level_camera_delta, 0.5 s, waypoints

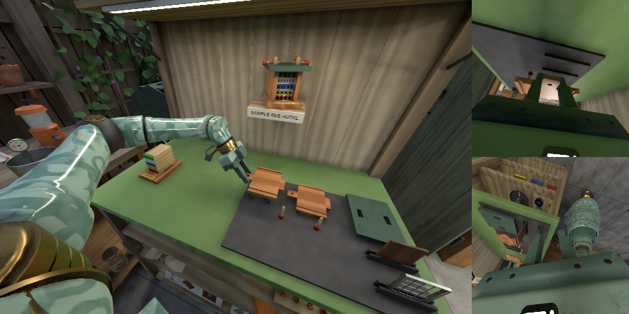R 560 300 -13, -38 88 27, 6 31 -95, 31. L 42 381 430, 54 82 -21, 36 0 93, 30. Base. Head 34 34. Camera 1339, 0 57 82, 100 0 0

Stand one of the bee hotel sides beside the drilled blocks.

R500500500 L501499498499500500470 B504508510
